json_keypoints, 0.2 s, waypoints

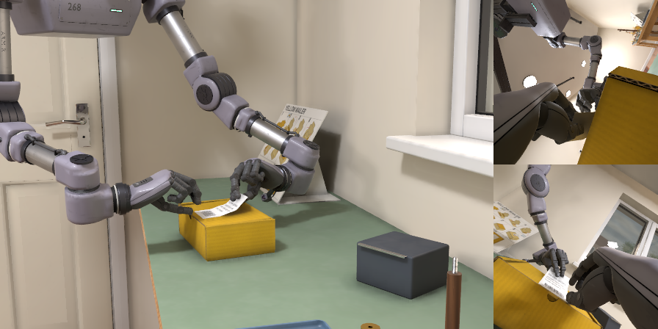R 400 -29 901, 42 70 -58, 29 50 82, 11, tips 15 34 124, 22 60 125, 5 60 125, -11 40 66, -27 37 60. L 437 84 901, 23 -88 -43, 45 48 -75, 0, tips 15 -39 124, 21 -50 126, 5 -50 125, -12 -43 56, -28 -40 51. Base. Camera 1240 -899 1180, -61 78 -16, 79 62 -1
{"right": {"points": [349.9, -113.3, 970.5, 395.9, -37.0, 888.6, 405.0, -21.6, 913.9], "thumb": [15.1, 33.7, 124.5], "index": [21.6, 59.6, 125.4], "middle": [5.0, 59.6, 125.1], "ring": [-11.3, 40.1, 66.0], "little": [-27.0, 37.5, 59.6]}, "left": {"points": [409.1, 188.7, 952.4, 441.0, 88.5, 893.7, 432.0, 78.8, 908.7], "thumb": [15.1, -39.4, 124.3], "index": [20.7, -50.5, 125.7], "middle": [5.0, -50.4, 125.5], "ring": [-11.8, -42.9, 56.1], "little": [-27.7, -40.1, 51.1]}, "base": [0.0, 0.0, 0.000]}

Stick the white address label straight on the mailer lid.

{"right": {"points": [356.9, -104.4, 970.5, 402.9, -28.0, 888.7, 411.9, -12.7, 913.8], "thumb": [15.6, 33.3, 124.4], "index": [21.5, 60.2, 125.1], "middle": [5.0, 60.0, 125.3], "ring": [-11.3, 40.2, 66.0], "little": [-27.1, 37.7, 60.2]}, "left": {"points": [410.1, 189.7, 951.6, 441.9, 89.6, 892.7, 432.8, 79.9, 907.7], "thumb": [16.5, -51.6, 120.2], "index": [19.7, -44.0, 123.5], "middle": [5.0, -47.0, 123.9], "ring": [-11.7, -43.0, 56.1], "little": [-27.5, -40.2, 51.1]}, "base": [0.1, -0.1, 0.000]}
